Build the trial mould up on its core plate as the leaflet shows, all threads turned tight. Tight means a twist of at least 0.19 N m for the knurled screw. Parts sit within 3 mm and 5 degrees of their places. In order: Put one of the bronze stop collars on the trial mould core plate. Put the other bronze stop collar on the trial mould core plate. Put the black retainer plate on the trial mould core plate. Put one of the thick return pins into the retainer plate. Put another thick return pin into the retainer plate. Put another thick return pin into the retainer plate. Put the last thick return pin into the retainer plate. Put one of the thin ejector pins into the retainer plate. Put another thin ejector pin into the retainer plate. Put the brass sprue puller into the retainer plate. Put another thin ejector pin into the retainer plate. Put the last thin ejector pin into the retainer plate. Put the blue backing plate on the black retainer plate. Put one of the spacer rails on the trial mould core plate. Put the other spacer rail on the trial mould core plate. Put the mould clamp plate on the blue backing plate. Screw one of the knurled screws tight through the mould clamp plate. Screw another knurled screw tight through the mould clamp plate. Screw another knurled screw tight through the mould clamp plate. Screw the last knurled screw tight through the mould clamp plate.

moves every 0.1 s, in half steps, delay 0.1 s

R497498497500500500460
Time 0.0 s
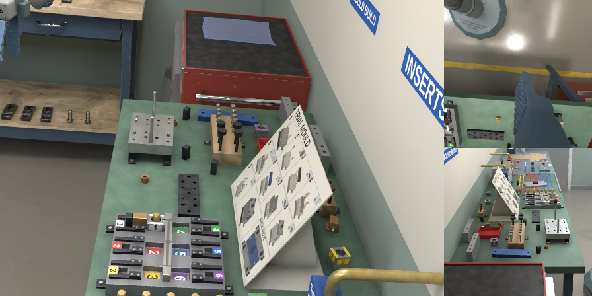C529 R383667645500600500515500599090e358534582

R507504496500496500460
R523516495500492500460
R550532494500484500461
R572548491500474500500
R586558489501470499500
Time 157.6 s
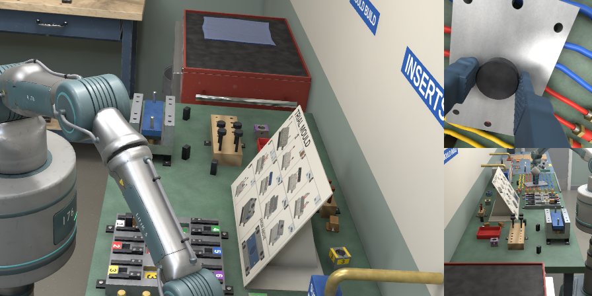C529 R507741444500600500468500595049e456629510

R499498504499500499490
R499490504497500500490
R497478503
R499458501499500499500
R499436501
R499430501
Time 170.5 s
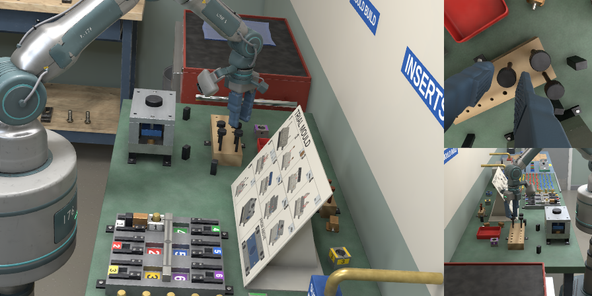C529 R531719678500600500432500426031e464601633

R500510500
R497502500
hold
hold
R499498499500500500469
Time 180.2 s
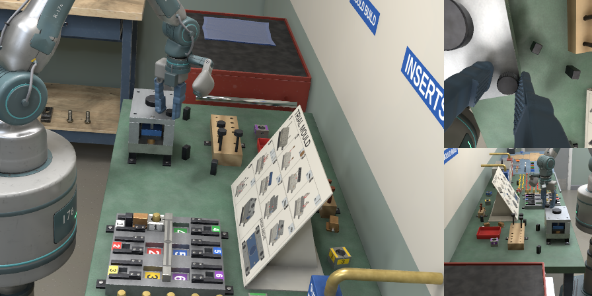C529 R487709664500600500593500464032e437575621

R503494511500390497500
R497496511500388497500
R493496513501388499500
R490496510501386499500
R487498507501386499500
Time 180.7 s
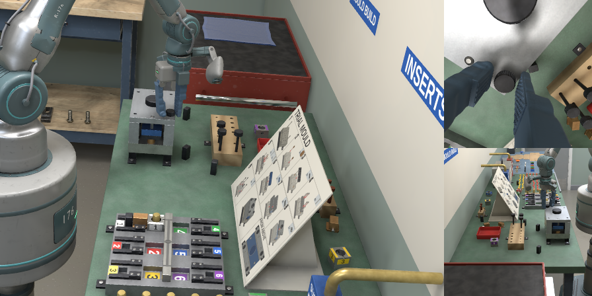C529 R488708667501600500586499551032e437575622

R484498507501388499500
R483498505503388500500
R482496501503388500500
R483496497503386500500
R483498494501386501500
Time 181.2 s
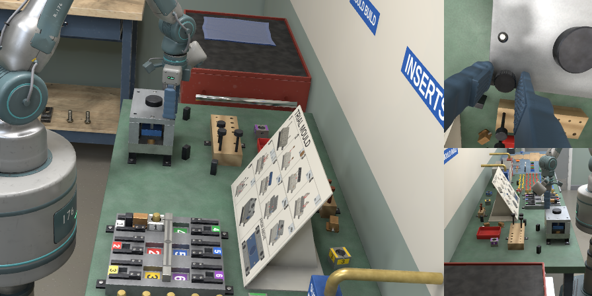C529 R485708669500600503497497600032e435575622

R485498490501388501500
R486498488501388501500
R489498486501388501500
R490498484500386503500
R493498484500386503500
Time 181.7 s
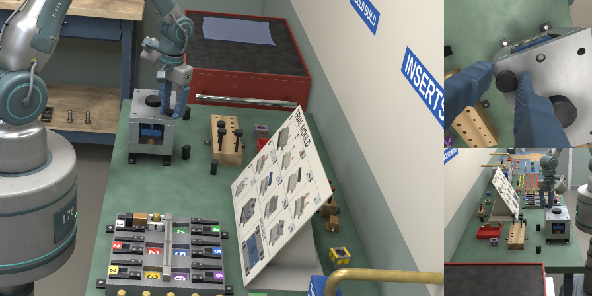C529 R481708667496600502407495537032e435574621

R497498483500388503500
R500498483499388501500
R505496485499388501500
R506496486499386501500
R509498486499386501500
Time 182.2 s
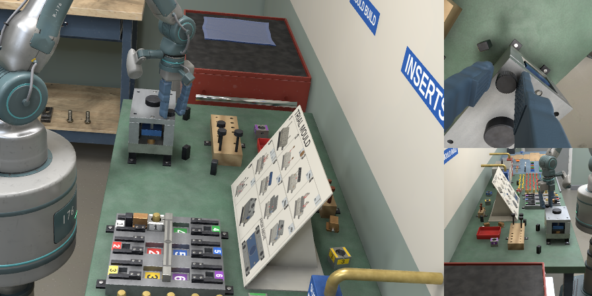C529 R481708663494600496416493446032e435574621

R512498489497388500500
R513498493499388499500
R514498497499388499500
R511496500497394500500
R506496503497424500500
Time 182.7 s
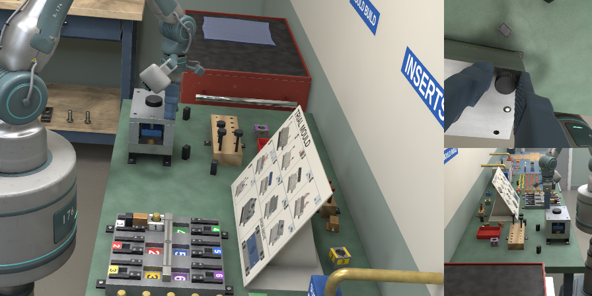C529 R485708661500600492506492400032e435574621

R500498506499460499468
R499498504500484497500
hold
hold
R497496500500510500500
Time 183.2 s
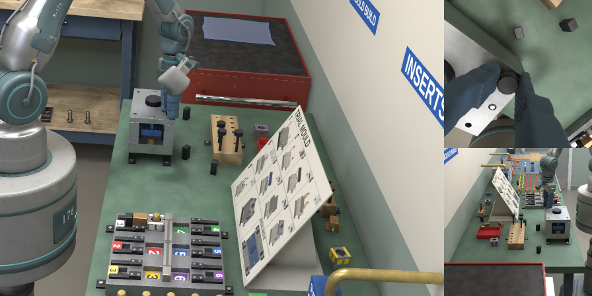C529 R486708662504600492543491410024e435575622

R493496498501550501500
R489496497503594500500
R486496500501616499500
R486496503500622500500
R486496505501622501500
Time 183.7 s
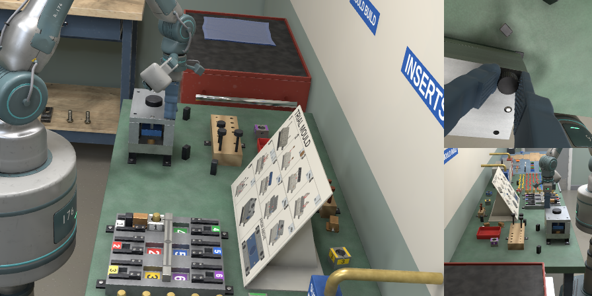C529 R484708662499600491487491401024e435575622

R489496508503620500500
R491496511501620499500
R493496513500622500500
R497496514503622500500
R500496514503620500500
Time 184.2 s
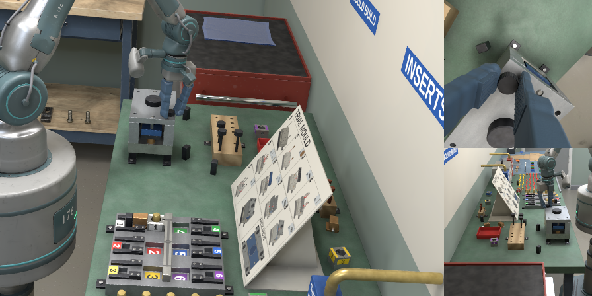C529 R481708664491600497403491479024e437575622

R503496514501620499500
R507496513501622499500
R508496511501622499500
R511496509501620499500
R513496504501620499500
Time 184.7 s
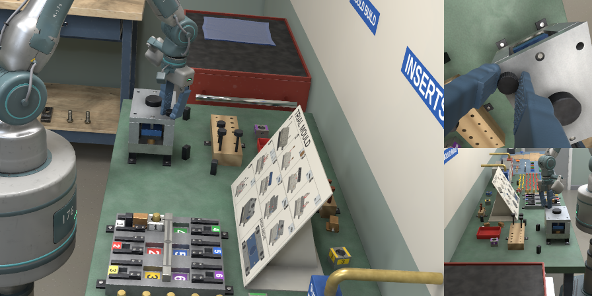C529 R482708668494600506438492578024e436574620

R514496503501622499500
R516496499501622499500
R513496496501620499500
R513496493500620497500
R512496489499620499500
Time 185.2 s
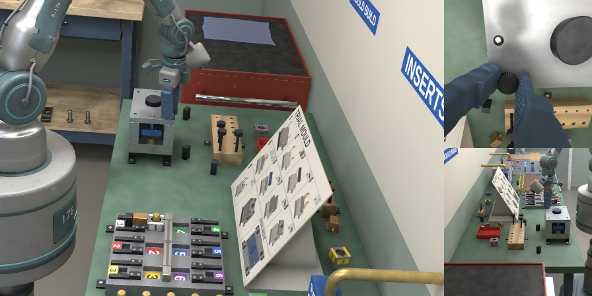C529 R486708668503600508544492590024e434574620

R510496487501620499500
R506496486501620499500
R505496485500620500500
R500496486499614499500
R499494487499580499500
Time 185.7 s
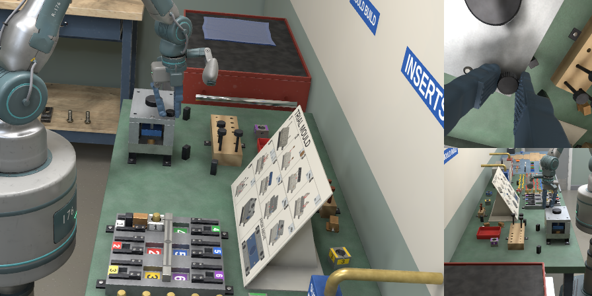C529 R488708665508600500600492501024e434574621

R499494493500542500500
R499494496500518500500
hold
hold
R499494499499498499510
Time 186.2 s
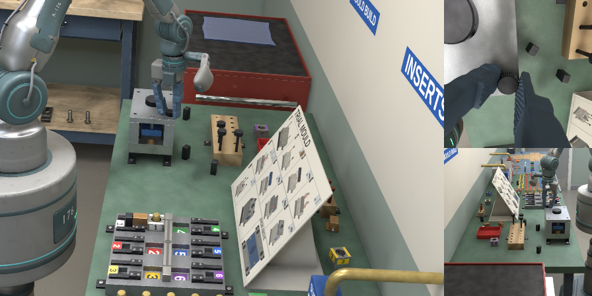C529 R488708664508600497595492471024e434574621

R499494499499498499508
hold
R499494499501500499500
hold
hold
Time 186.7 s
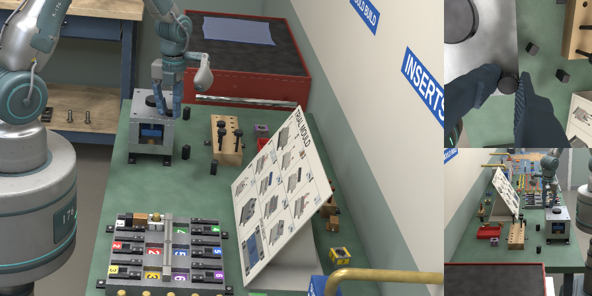C529 R488708664508600498595492471024e434574621

R497496497
hold
R499498499500492500500
R501500504500450500500
R504500510500406500500
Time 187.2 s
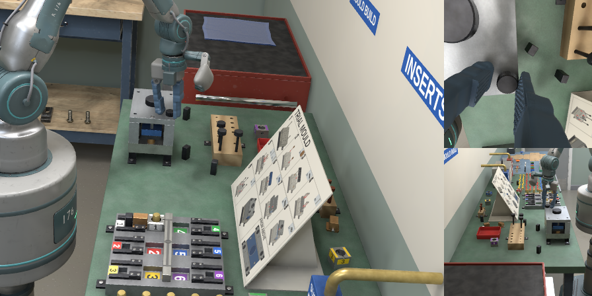C529 R488708664508600498596491474032e434574621

R500498511500386500500
R494496514500380500500
R488498514500380500500
R486498511501380499500
R484498507501380499500
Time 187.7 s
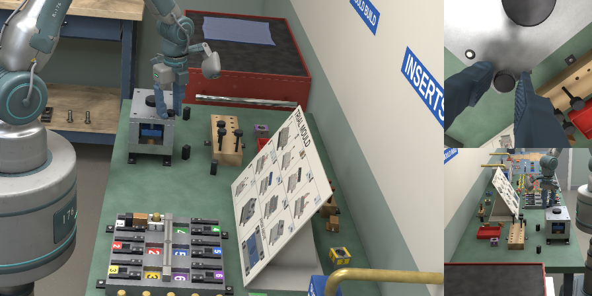C529 R488708668506600505574492567032e435574621

R483496503500380500500
R480496500500380500500
R480498497501382501500
R482498493501382501500
R485498490500380500500
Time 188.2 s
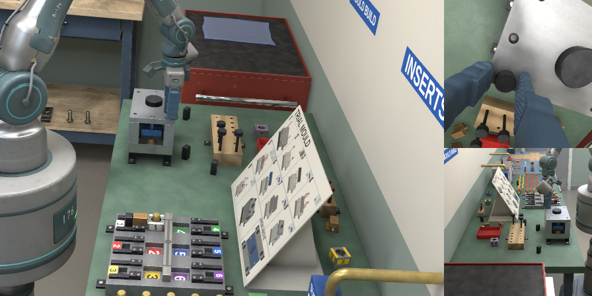C529 R484708669498600508472492596032e435574620

R486496486500380500500
R488498484500380500500
R492498483500380500500
R495498483499382501500
R499496482499382501500
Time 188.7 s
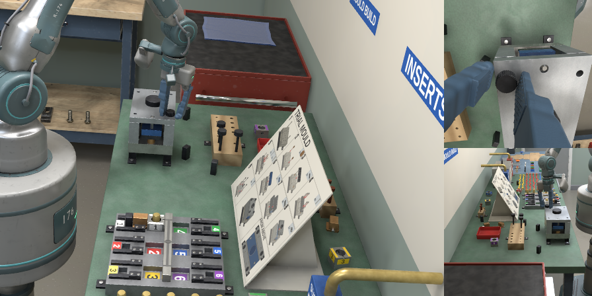C529 R481708666492600501401492506032e436575621

R505496482500380500500
R506498483500380500500
R509498486499382499500
R512498489499382499500
R513496493500382500500
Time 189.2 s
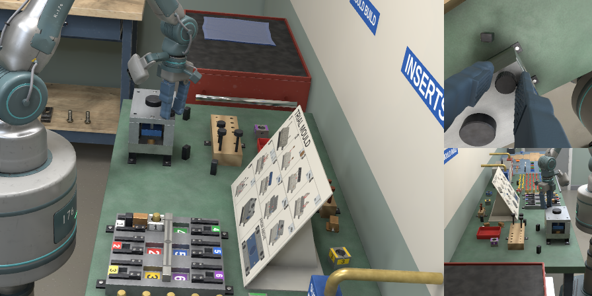C529 R482708662495600493442491419032e436575622

R514496497500380500500
R514496500500388497500
R507498504500422497500
R500498506500458500468
R497498503500484500500
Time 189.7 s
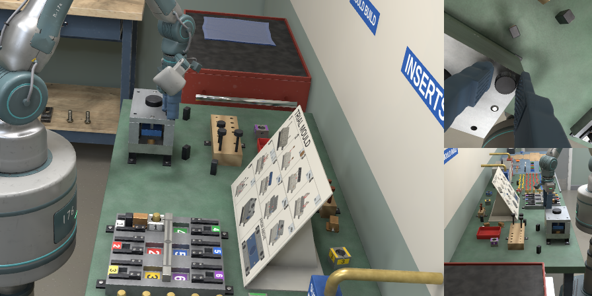C529 R486708662503600492536491407032e435575622

hold
hold
R496498499500508500500
R492498497500550500500
R489498497500594500500
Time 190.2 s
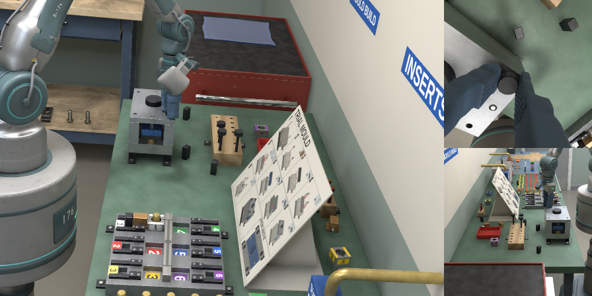C529 R486708662504600492541491409023e435575622

R486496500500616500500
R486496503501620499500
R486496505501620499500
R489496508501620501500
R490496510501620501500
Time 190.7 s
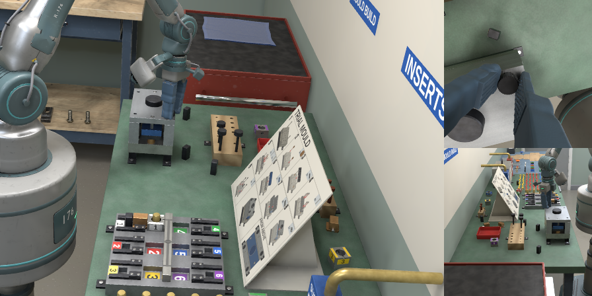C529 R483708662496600492445491417023e436575622

R493496513501618499500
R497496514501618499500
R500496514501620499500
R503496514501620499500
R505496514501620499500
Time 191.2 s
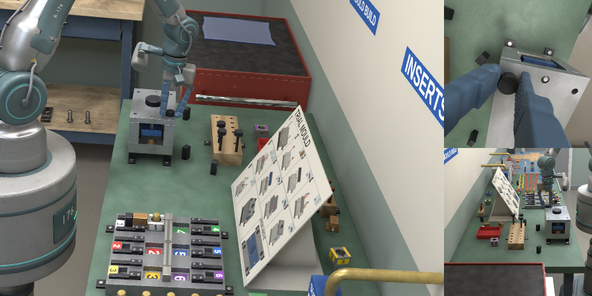C529 R481708666491600501403491524023e437575621

R508496511501620499500
R511496509501620499500
R514496506501618499500
R514496503501618499500
R516496499500620497500
